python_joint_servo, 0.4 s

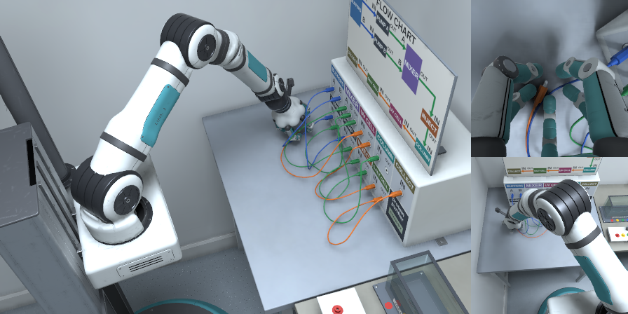R joints -32 53 92 146 -11 -27, 647 342 28, 42 14 -90, 4 -99 -13, 38, tips 0 -27 146, 25 -8 146, 16 21 147, -15 22 146, -25 -8 147. Torso joints 714. Camera 163 -771 1170, 16 68 -72, 94 -33 -10
arm.servo_j([-0.566, 0.922, 1.609, 2.554, -0.192, -0.463])
arm.gripper.move(0.038)
arm.move_thumb(0.000, -0.027, 0.146)
arm.move_index(0.025, -0.008, 0.146)
arm.move_middle(0.016, 0.021, 0.147)
arm.move_ring(-0.015, 0.022, 0.146)
arm.move_little(-0.025, -0.008, 0.147)
torso.move(0.714)

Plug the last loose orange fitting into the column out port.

arm.servo_j([-0.577, 0.932, 1.602, 2.526, -0.193, -0.428])
arm.move_ring(-0.015, 0.022, 0.147)
